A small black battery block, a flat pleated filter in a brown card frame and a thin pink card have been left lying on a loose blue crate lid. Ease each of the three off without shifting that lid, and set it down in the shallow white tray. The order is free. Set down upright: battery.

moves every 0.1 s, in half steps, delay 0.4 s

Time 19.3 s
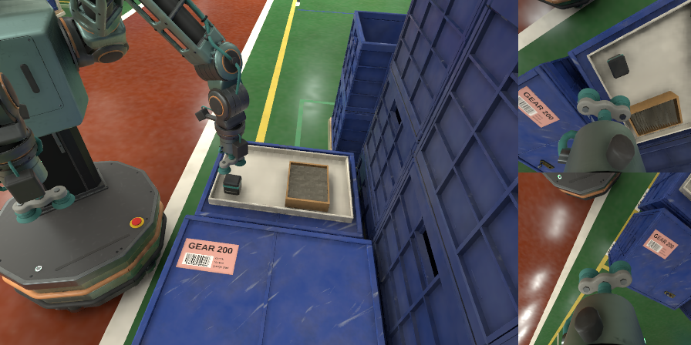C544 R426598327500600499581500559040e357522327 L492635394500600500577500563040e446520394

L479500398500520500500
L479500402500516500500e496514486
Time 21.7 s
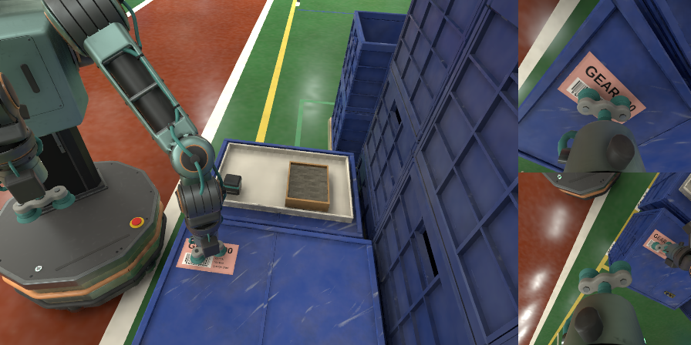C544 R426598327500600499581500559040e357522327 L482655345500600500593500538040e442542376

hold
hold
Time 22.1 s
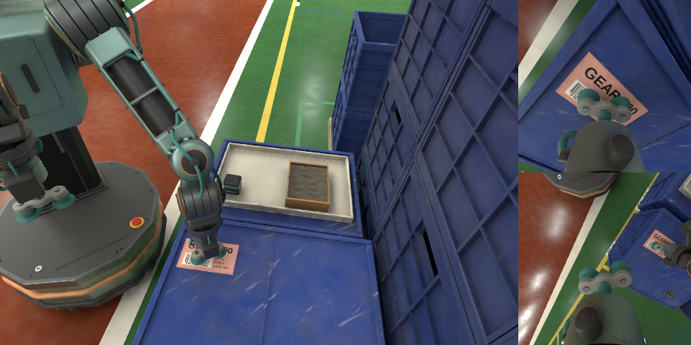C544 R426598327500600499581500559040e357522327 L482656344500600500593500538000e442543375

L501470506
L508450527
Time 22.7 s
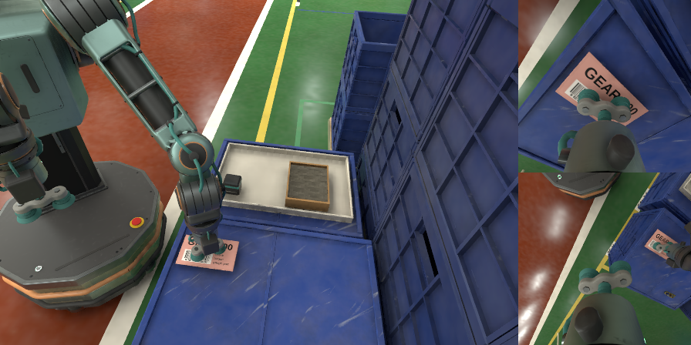C544 R426598327500600500581500559040e357522327 L482652345500600500593500538000e442541376

L528500611
L528502611502502500500
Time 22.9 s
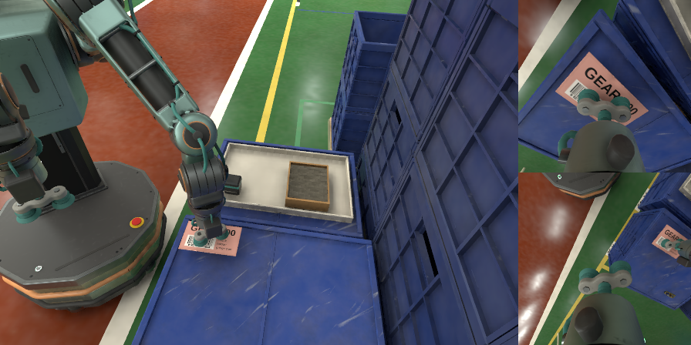C544 R426598327500600500581500559040e357522327 L484646352501600499593500538000e441535379

L528500609
L530500609e536494528
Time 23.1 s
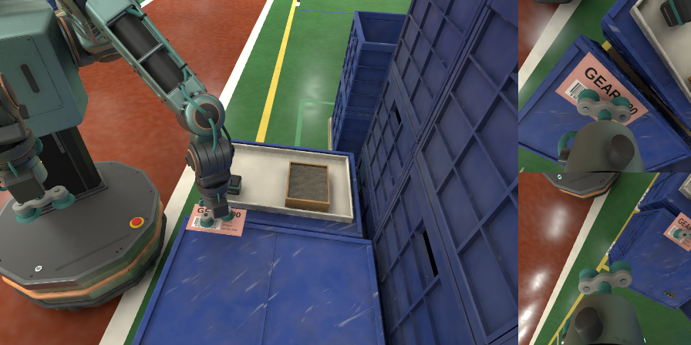C544 R426598327500600500581500559040e357522327 L487644364500600499592500538000e442530382

L528500611e540496531
L528500611e545498537
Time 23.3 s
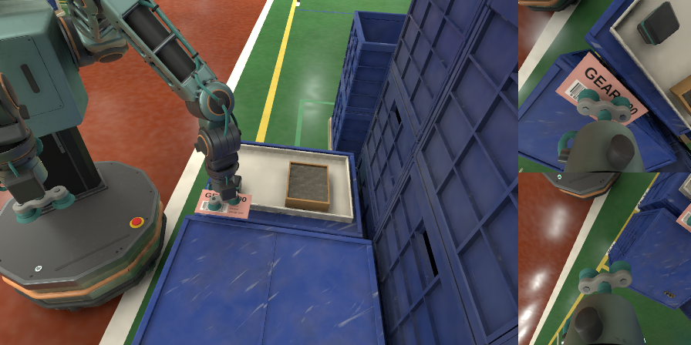C544 R426598327500600500581500559040e357522327 L490644376500600499593500538000e445528385

L528502609
L528512609
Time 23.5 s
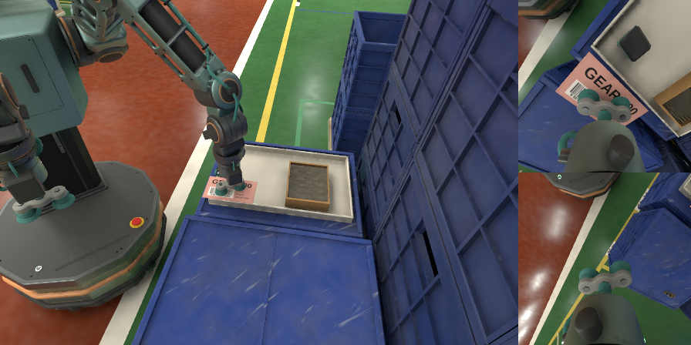C544 R426598327500600500581500559040e357522327 L493644390500600500593500537000e450527390

L527526603
L523554586
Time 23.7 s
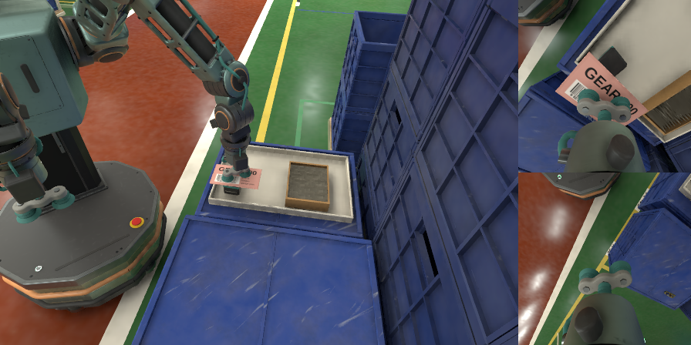C544 R426598327500600500581500559040e357522327 L495644399500600500593500537000e453526392

L516578564
L509590539
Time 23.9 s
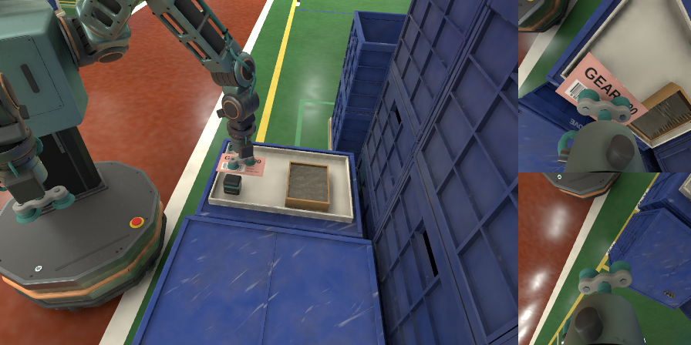C544 R426598327500600500581500559040e357522327 L498644411500600500593500537000e458526396

L505584520
L503562506
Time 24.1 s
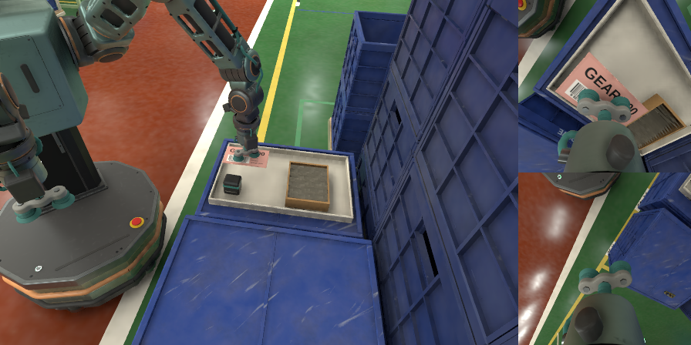C544 R426598327500600499581500559040e357522327 L502650424500600500593500537000e468531403

L500540500
L500522498
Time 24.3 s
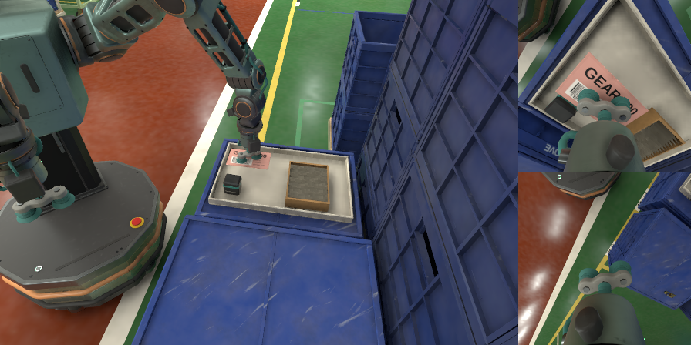C544 R426598327500600499581500559040e357522327 L503657428500600500593500537000e472535404

L500514500
hold
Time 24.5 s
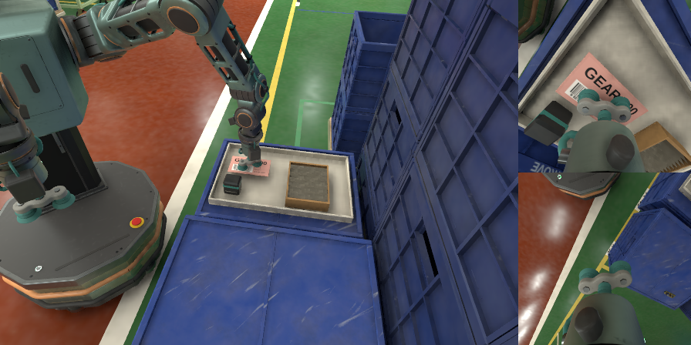C544 R426598327500600499581500559040e357522327 L503666429500600500593500537000e477543405

hold
hold
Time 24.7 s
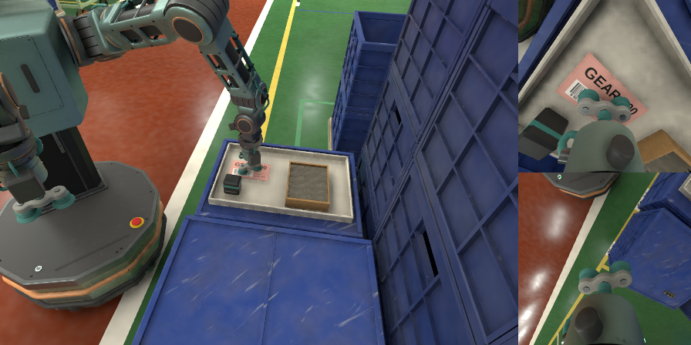C544 R426598327500600499581500559040e357522327 L503670429500600500593500537000e479547405

hold
L500508500500500500530
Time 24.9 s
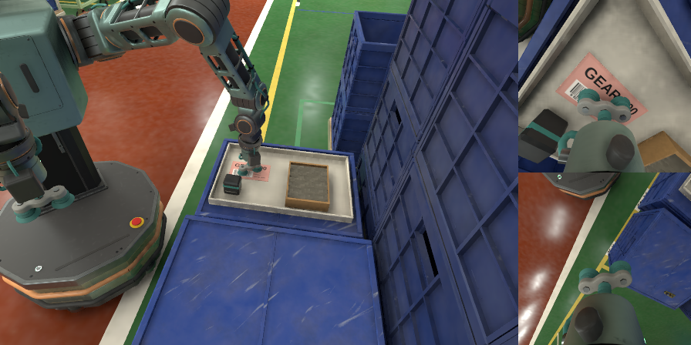C544 R426598327500600499581500559040e357522327 L503670429500600500593500537000e479548405

hold
hold
hold
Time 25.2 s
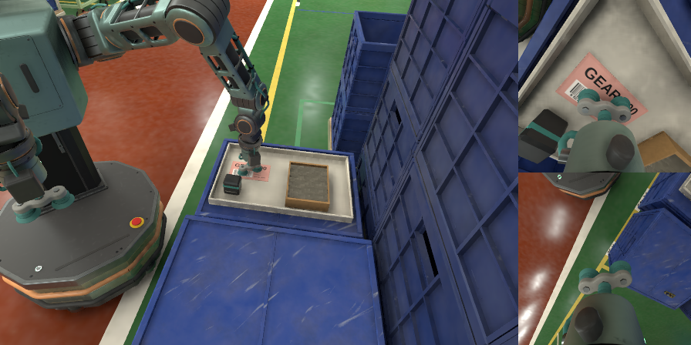C544 R426598327500600499581500559040e357522327 L503670429500600500593500537000e479548405

L500498500
L500484500
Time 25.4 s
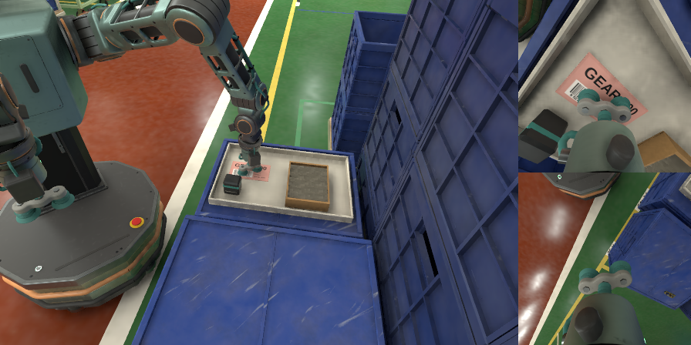C544 R426598327500600499581500559040e357522327 L503670429500600500593500537000e480548405

L500468500
L500444500
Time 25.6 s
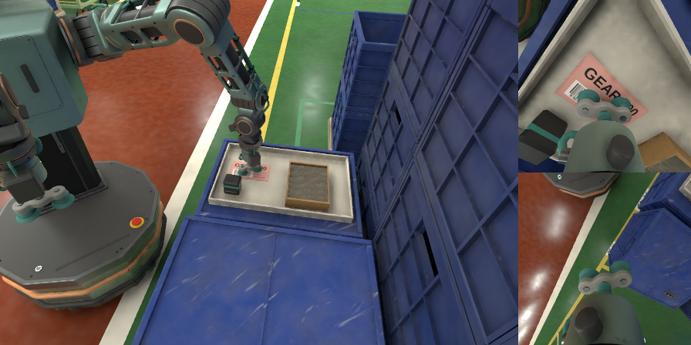C544 R426598327500600499581500559040e357522327 L503671429500600500593500537040e480548405

L500422500
L498410500
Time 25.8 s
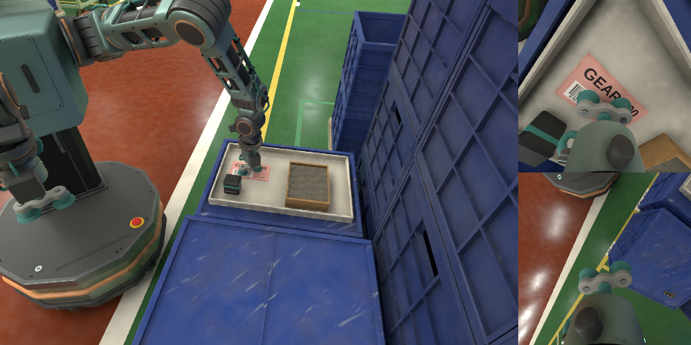C544 R426598327500600499581500559040e357522327 L503671429500600500593500537040e480548405

L496406501e452426502
L486406504
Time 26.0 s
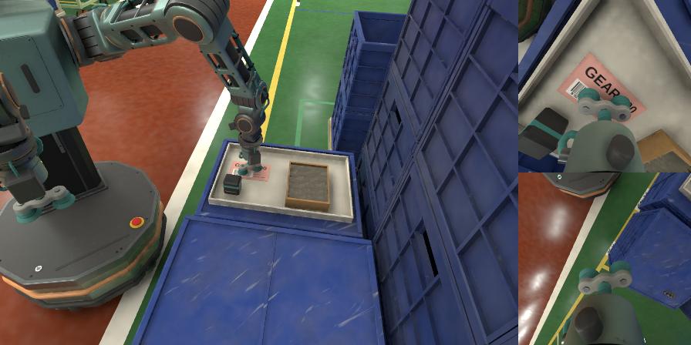C544 R427598327500600499581500559040e357522327 L503668429500600500593500537040e479546405

L476410505
L465422509
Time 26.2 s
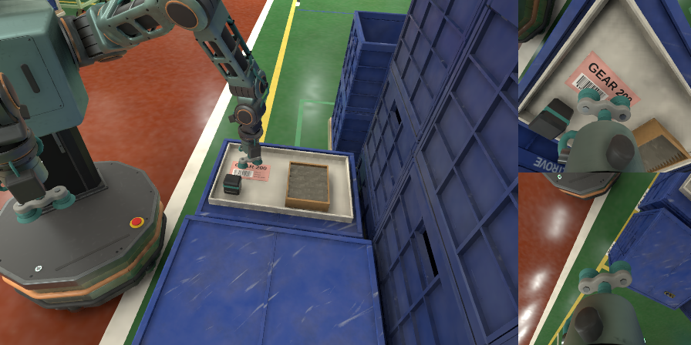C544 R426598327500600499581500559040e357522327 L503660429500600500593500537040e475539406

L459434511
L463452511
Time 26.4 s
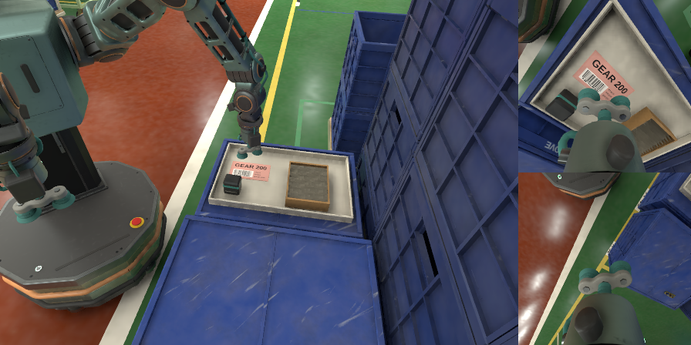C544 R426598327500600499581500559040e357522327 L503650429501600500593500537040e470531406

L473470508
L484486504
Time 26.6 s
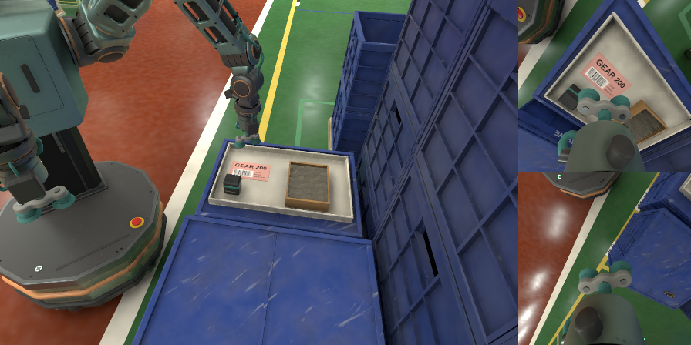C544 R426598327500600500581500559040e357522327 L500640430501600500593500537040e464523407

hold
hold
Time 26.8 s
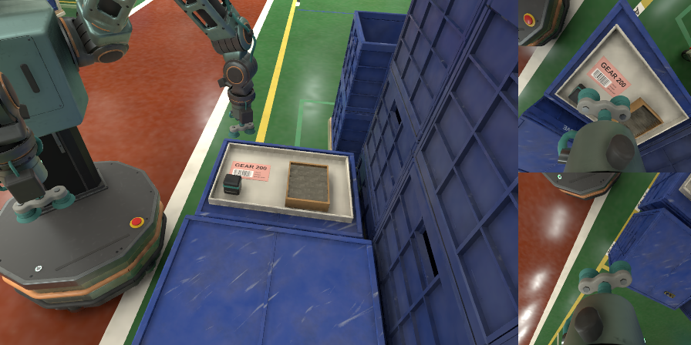C544 R426598327500600499581500559040e357522327 L496632431501600499593500537040e458516408

hold
hold
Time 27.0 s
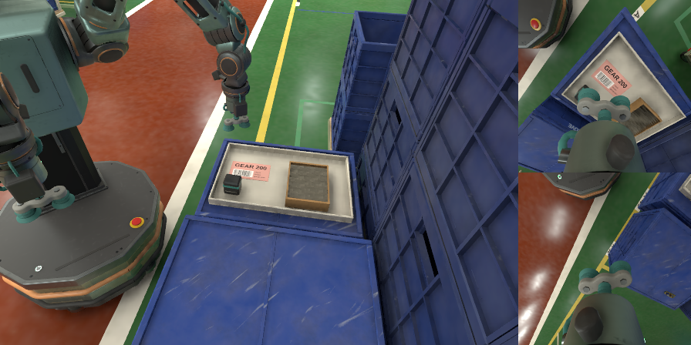C544 R426598327500600499581500559040e357522327 L493629432501600499593500537040e454513408

hold
hold
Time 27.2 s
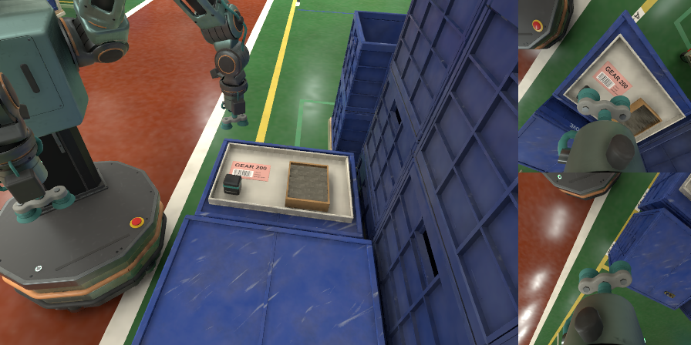C544 R426598327500600499581500559040e357522327 L492628432500600499593500537040e454513408

hold
hold
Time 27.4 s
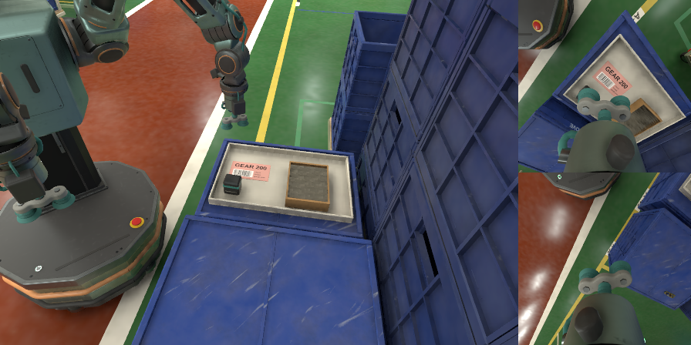C544 R426598327500600499581500559040e357522327 L492628432500600500593500537040e454513408

hold
hold
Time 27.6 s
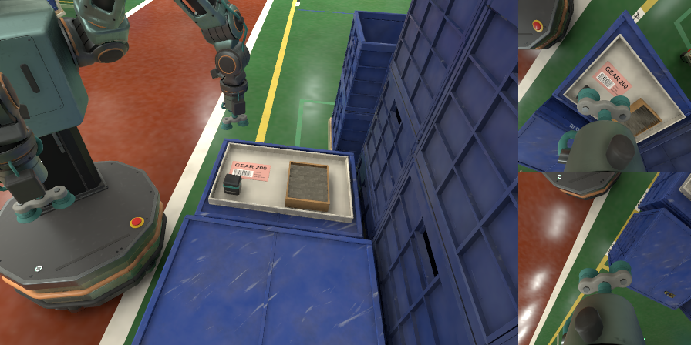C544 R426598327500600499581500559040e357522327 L492628432500600500593500537040e454513408

hold
hold
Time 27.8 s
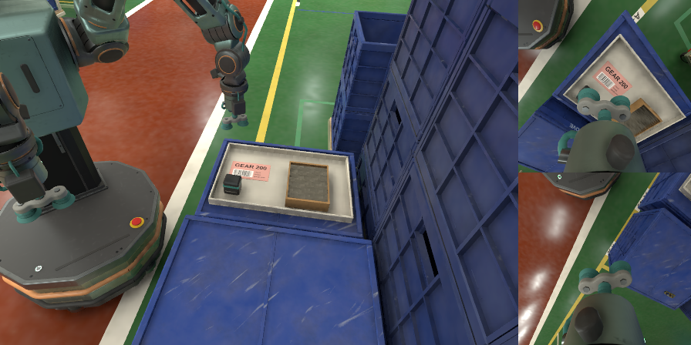C544 R426598327500600499581500559040e357522327 L492628432500600500593500537040e454513408

done
